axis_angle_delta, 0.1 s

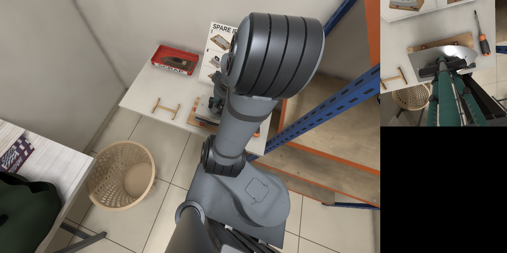R 394 189 147, 21 0 -98, 49 -87 10, 39. Base. Camera -5 190 759, 37 14 -92, 36 -93 0

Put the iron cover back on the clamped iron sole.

position: -0.1 0.0 -0.8; rotation: 0.80 -0.30 -0.52 0.1; gripper: 2.8
base: 0.0 0.0 0.0
